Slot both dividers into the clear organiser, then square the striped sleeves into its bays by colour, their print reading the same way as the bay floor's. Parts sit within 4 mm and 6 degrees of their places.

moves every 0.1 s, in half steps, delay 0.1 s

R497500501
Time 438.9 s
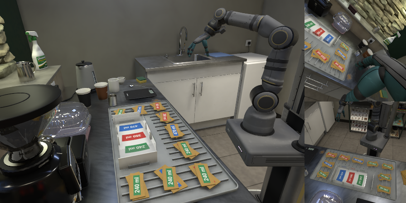C524 R562547512500600500400500503081t513490603i518589604m503590605e633522455

B502497503
B508488510
B517477520
B525467530
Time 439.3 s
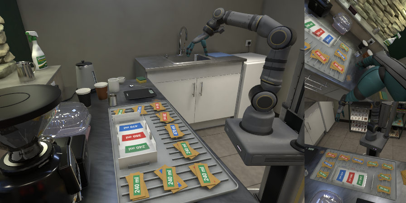C524 R559546513500600500400500501081t513490603i518589604m503590605e632522457

B531459538
B535454543
R499500502 B538452545
B538452544
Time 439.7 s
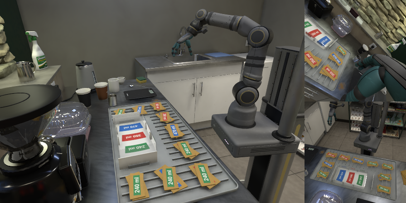C524 R538547522500600500401500490081t513490603i518589604m503590605e619522473

B535455541
B529461536
B523469529
B515479519
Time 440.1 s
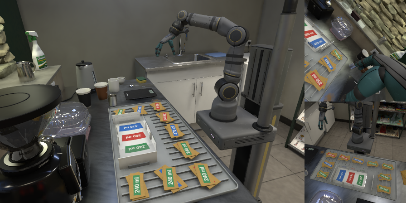C524 R516547528500600500402500478081t513490603i518589604m503590605e602522489

B507491508
hold
hold
hold
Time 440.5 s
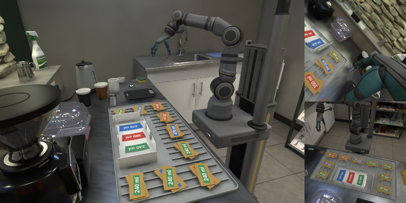C524 R512547528500600500403500476081t513490603i518589604m503590605e597522493

hold
hold
hold
R495506476500492500500t500505501i500495501m500495500
R489512450500484500500t500510501i500490501m500489500
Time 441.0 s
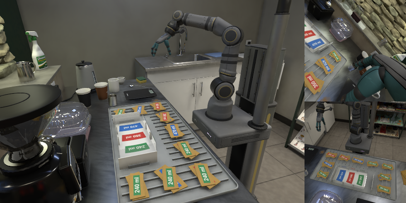C524 R512547528500600500403500476081t513490603i518589604m503589605e597522493

R482522418502476501500t500511501i500488501m500488500
R477528395502468501500t500512500i500489500m500488500
R473536372501462503500t500511500i500489500m500488500
R470540357499456502500t500511500i500489500m500488500
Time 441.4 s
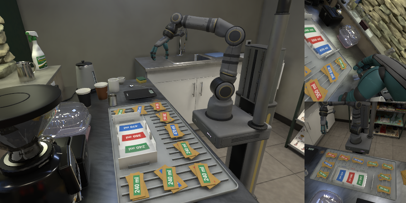C524 R509550514499600501408500462059t513503605i518574606m503575605e600523493

R469544352499454502500t500512500i500489500m500488500
R470546350502452501500t500511500i500488500m500488500
R470548350502452501500t500510500i500494500m500495500
R470550350501452503500t500503500i500494500m500495500
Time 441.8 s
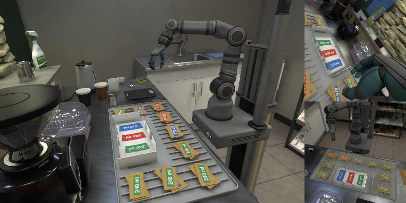C524 R504558489498600501422499438031t513517605i518560606m503560605e600523493

R469552352499454502500t500503500m500497500
R469554352499454502500t500503499i500496499m500498499
R470558354499454502500t501513497i500491498m500495499
R470560354499452502500t500502500i500498500m500499500
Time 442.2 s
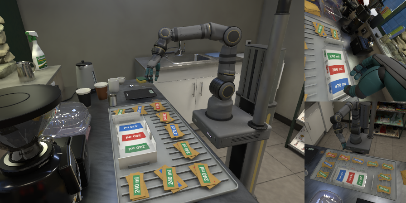C524 R499567464497600501442499419022t513522604i518555605m504557605e593522492

R470562354501452503500t501507499i500496499m500497500
R469564356501454503500t499496501i500505500m500501500
R470568357498454503500i500504501
R469570359498454503500i500504501
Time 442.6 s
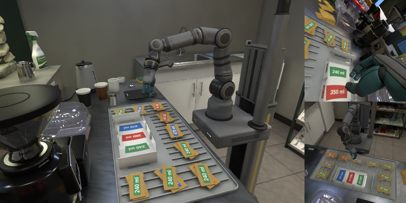C524 R494578439496600501466500406016t513526604i518553604m504555605e579523485

R470574362498452503500
R471578364501454503500
R471582369501454503500t500499500
R472584374499456502500
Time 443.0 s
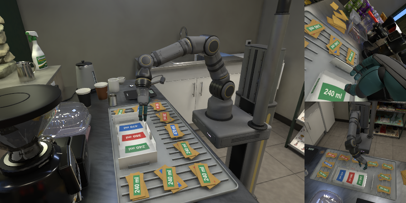C524 R489590415495600501494500400020t512523604i518556605m503556605e562529475

R476580388499460502500
R479572403498464503500
R482560426498472503500
R486548444498478503500
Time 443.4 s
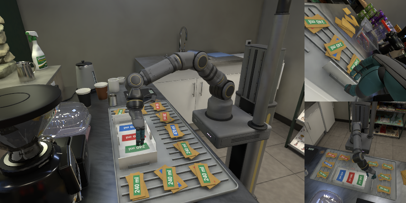C524 R485604395494600499517500402021t512523604i518556605m503556605e547544464

R490530469499486502500
R496514486
hold
hold
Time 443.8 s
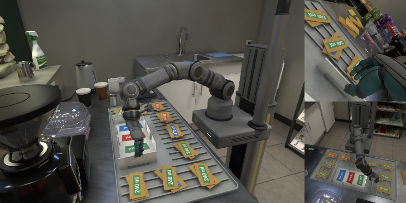C524 R484609390493600499525500403021t512523604i518556605m503556605e542554459

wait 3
R498496503
hold
hold
R499498502
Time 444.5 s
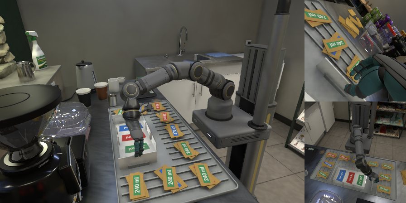C524 R484608390493600498525500403021t512523604i518556605m503556605e542554459

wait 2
R502510501
R504522500t500502500i500497500m500498500
R505536498t500504500i500495500m500496500
R503542499t500504500i500495500
